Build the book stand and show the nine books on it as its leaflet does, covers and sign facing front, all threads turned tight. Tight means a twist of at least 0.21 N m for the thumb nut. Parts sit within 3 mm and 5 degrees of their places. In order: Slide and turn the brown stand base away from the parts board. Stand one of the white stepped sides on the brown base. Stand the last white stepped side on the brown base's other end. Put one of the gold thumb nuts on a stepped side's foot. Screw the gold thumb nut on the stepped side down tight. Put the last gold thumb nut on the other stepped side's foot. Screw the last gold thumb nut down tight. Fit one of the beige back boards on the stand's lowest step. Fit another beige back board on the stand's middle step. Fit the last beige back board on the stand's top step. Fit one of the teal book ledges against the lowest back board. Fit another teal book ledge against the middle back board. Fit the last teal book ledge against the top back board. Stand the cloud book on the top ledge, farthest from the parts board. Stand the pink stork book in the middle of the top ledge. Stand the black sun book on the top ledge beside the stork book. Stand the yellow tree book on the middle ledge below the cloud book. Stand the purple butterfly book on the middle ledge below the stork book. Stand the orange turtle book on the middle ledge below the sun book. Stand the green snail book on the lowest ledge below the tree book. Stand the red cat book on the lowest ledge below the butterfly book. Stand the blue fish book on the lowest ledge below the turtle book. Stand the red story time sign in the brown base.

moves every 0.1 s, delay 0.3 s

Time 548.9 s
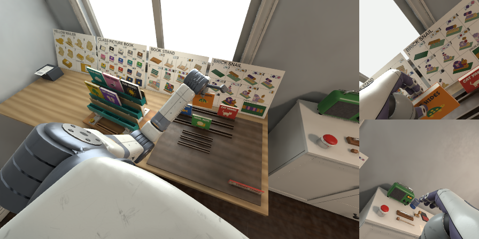C552 R651593267531585543549447569096t515488623i521606624m504606625r487607622l472604602e607582150 L529624392506598518468519407007t516465624i523442625m506443625r490458556l478458551e462623316 E537552

L446481482500502501500
L445485483499502501500
L443488484499502501500
L443490487499502501500
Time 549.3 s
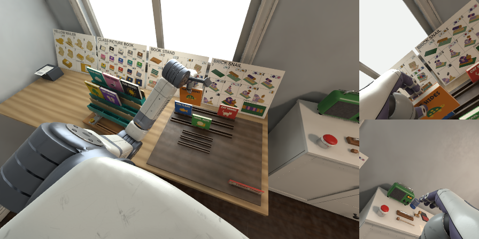C552 R651593267531585543549447569096t515488623i521606624m504606625r487607622l472604602e607582150 L511612385506598518466519408007t516465624i523442625m506443625r489457556l478458551e451622315 E537552

L442490489
L442490491500502501500
L443490493499502501500
L443490496499502501500t500483494
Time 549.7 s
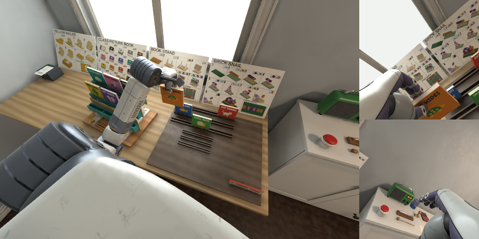C552 R651593267531585543549447569096t515488623i521606624m504606625r487607622l472604602e607582150 L488607378506598517463518409007t516465624i523442625m506443625r489457556l478458551e435622309 E537552

L443490499499502501500
L442492502500502502500
L441495505500502502500
L444504508500502501500
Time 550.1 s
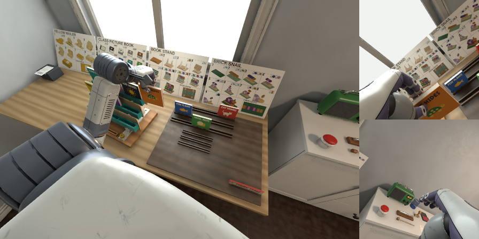C552 R651593267531585543549447569096t515488623i521606624m504606625r487607622l472604602e607582150 L466603375506598517461518410007t515465624i523442625m506443625r489457556l478458551e422620301 E537552

L447515511500502501500
L456528512500502501500
L469539510
L483541506
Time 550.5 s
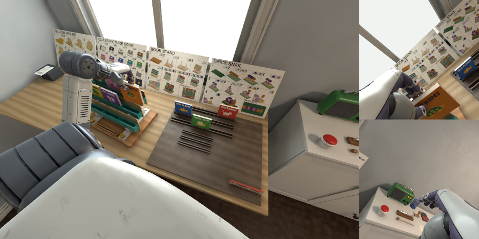C552 R651593267531585543549447569096t515488623i521606624m504606625r487607622l472604602e607582150 L443603377505598517457517411007t515465624i523442625m506443625r489457556l478458551e414618295 E537552

L493533503
L499520501
L500509500
hold
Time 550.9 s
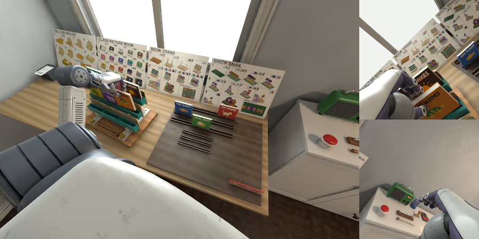C552 R651593267531585543549447569096t515488623i521606624m504606625r487607622l472604602e607582150 L431617380504599516456517412007t515465624i523442625m506443625r489457556l478458551e414620287 E537552

hold
Lt499483494i499507498m499510495
hold
hold
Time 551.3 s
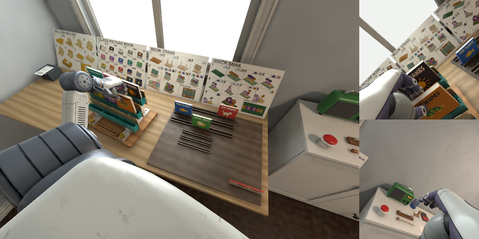C552 R651593267531585543549447569096t515488623i521606624m504606625r487607622l472604602e607582150 L431621381504599517456517412007t515465624i523442625m506443625r489457556l478458551e416622284 E537552

L501499499
hold
hold
hold
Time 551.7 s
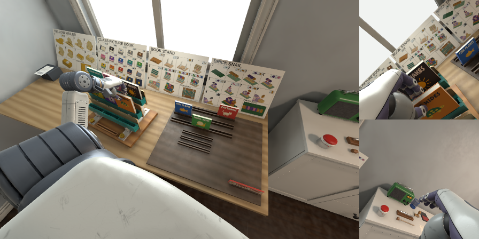C552 R651593267531585543549447569096t515488623i521606624m504606625r487607622l472604602e607582150 L431621381504599517456517412007t515465624i523443625m506444625r489457556l478458551e416622284 E537552

L501500501500501500500
L502501503
L503502504500502500500
L503502504500502500500
L503502505500502500500e503500506
L502502505500502500500
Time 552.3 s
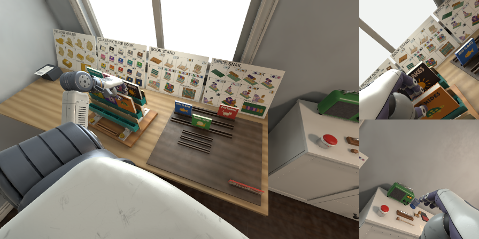C552 R651593267531585543549447569096t515488623i521606624m504606625r487607622l472604602e607582150 L432621381504599517455517412007t515465624i523443625m506444625r489457556l478458551e416622285 E537552

L503503505500502500500
L502503503
L501504501
L500504500
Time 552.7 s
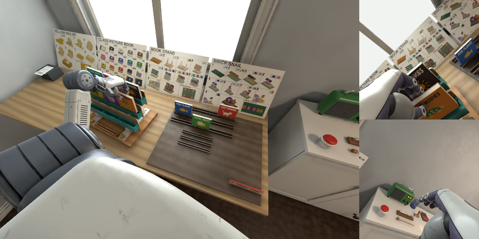C552 R651593267531585543549447569096t515488623i521606624m504606625r487607622l472604602e607582150 L433622383505599516453517413007t515465624i523443625m506444625r489457556l478458551e416622287 E537552

L500504499
L501502499
L502501499
L502500499
